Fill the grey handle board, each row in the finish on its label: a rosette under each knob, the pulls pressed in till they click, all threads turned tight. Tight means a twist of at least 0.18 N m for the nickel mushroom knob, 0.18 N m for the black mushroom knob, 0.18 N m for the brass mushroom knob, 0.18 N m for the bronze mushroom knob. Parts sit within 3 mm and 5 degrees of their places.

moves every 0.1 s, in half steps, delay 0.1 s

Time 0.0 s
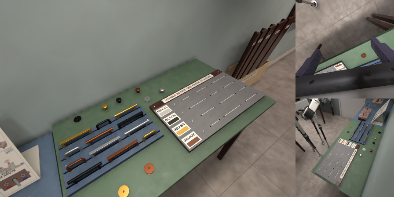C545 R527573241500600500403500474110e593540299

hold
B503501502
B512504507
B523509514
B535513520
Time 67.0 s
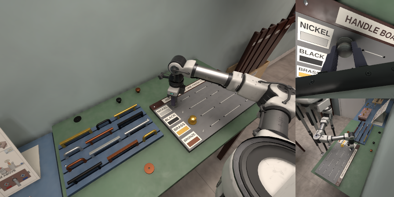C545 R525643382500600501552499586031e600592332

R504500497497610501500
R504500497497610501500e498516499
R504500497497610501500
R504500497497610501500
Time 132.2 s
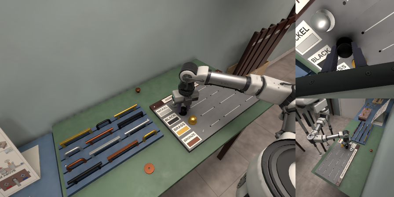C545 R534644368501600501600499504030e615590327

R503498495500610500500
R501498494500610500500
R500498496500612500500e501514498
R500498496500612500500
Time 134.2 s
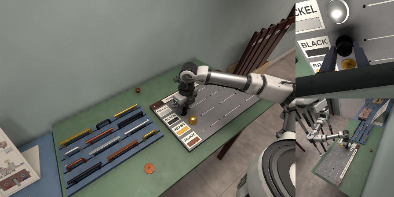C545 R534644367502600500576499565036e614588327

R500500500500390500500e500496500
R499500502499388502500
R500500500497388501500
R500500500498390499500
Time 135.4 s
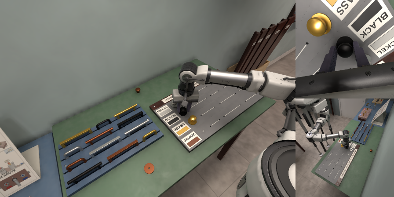C545 R534644367502600500400502493036e615584327

R500500500498390499500
R500500500498398499500
R500500500500434500500
hold
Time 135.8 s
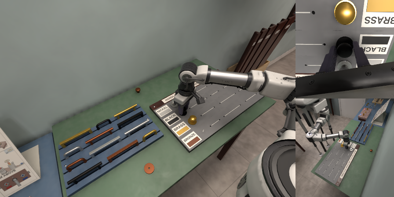C545 R534644367502600500436501423036e615583327

R500500500500496500500
hold
hold
R500500500500548500483
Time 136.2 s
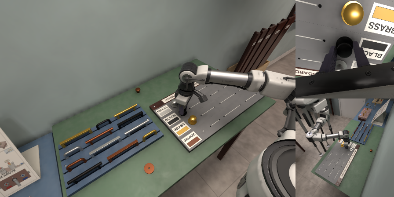C545 R534644367502600500445501416036e615583327

R500500500500594500487e500508500
R500500500500610500500
R500500500502610501500
R500500500502610501500
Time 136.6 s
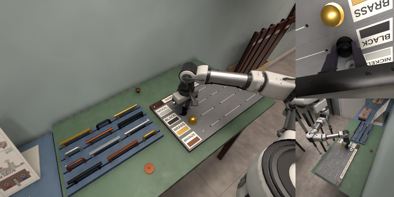C545 R534644367502600500406502467030e615584327

R500500500500612500500e500506500
R500500500500612500500
R502500501500612500500e504510497
R503500499500612500500
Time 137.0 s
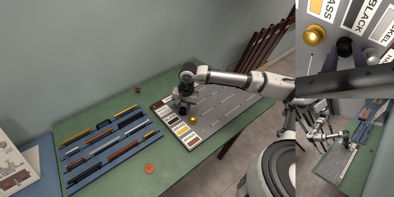C545 R534644367501600500412501547030e614585327

R503500499502612501500
R503500499503612499500e501508498
R503500499501612498500
R503498499500610500500
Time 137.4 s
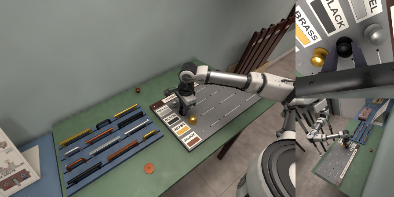C545 R534644367501600500476500597030e614586327

R504498497500606500500
R504498497501580498500
R504498497501552498500
R504498497501540498500e504508497
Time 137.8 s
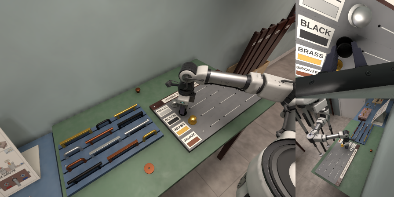C545 R534644367501600500542500591030e614587327

R504498497501538498500
R505498496501536498500
R505498496501542498500
R505498496501568498500
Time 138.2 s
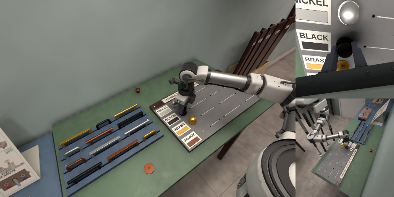C545 R534644367501600500566499575030e614588327

R505498496501594498500
R505498496499608497500e500506500
R503498495498610499500
R503498495498610499500
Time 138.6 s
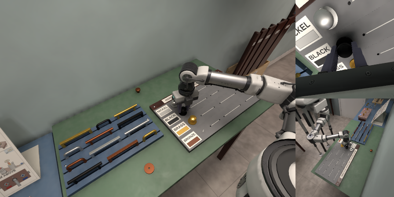C545 R534644367501600501599499515030e615589327

R503498495498612499500e497508501
R503498495498612499500
R502498496500612500500e498514499
R500498496500610500500
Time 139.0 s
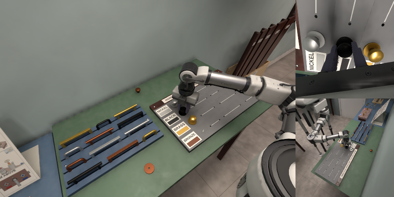C545 R534644367501600501577499437030e614591327

R500498496500610500500
R500498496500612500500
R499498497500596500510
R499498497500518500506e500504500
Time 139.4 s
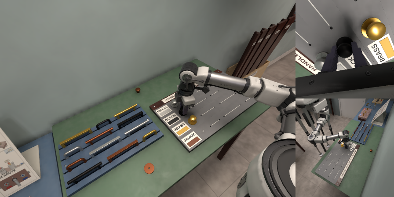C545 R534644367501600500506500400030e614593327

R501498498500436500500
R501498498500396500500
R500500500500388500500
R500500500500388500500
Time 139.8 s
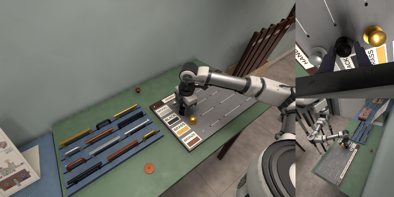C545 R534643367501600500549500413037e614592327

R500500500498390499500e499494502
R500500500498390499500
R499500502500388500500
R500500500500388500500
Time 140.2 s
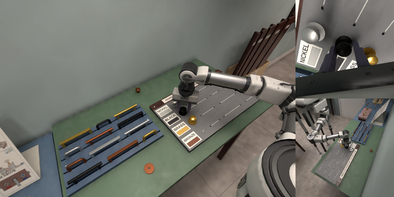C545 R534644367502600500597498477036e614590327

R500500500500388500500
R500500500497388501500e500498500
R500500500498390499500
R498500499500390500500
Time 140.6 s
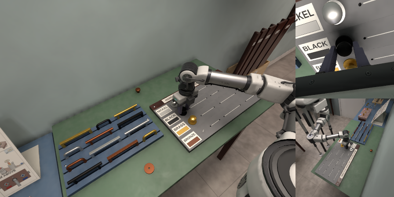C545 R534644367501600500582499557036e615588327

R500500500500388500500
R500500500499388502500
R500500500499388502500
R500500500500388500500e500498500
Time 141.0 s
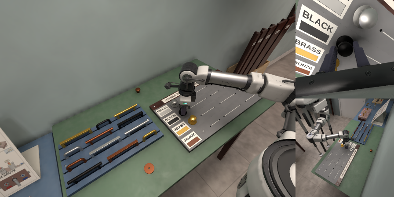C545 R534644367501600500513500599036e615587327

R500500500498390499500
R500500500498390499500
R500500500500388500500
R500500500500388500500
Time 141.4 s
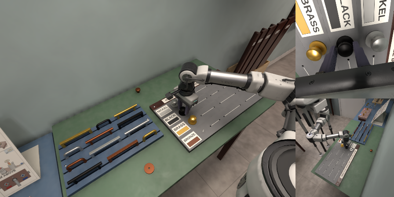C545 R534644367502600500435501576036e615586327

R500500500500388500500e497500501
R500500500498390499500
R500500500498390499500
R500500500500388500500
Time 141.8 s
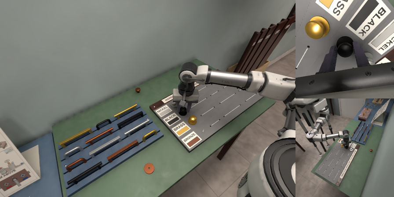C545 R534644367502600500400502503036e615585327

R500500500499388502500e504502497
R500500500497388501500
R500500500498396499500
R500498500500436500500
